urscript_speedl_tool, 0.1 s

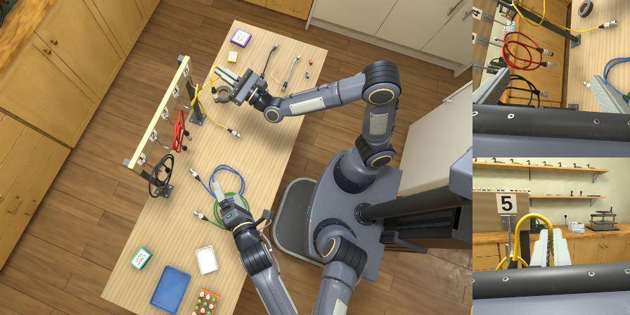R -59 819 532, -82 -20 53, 56 -9 82, 5. L -32 887 146, -36 39 85, 50 85 -18, 110. Base. Camera 1222, -1 96 28, 100 1 0

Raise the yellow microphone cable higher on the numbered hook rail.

speedl(in_tool([-0.002, 0.007, 0.008, -0.05, -0.01, 0.09]), a=5) # right
rq_move(252) # right
speedl(in_tool([0.000, 0.000, 0.000, 0.00, 0.00, 0.00]), a=5) # left
rq_move(0) # left
set_base([0.000, 0.000, 0.00])
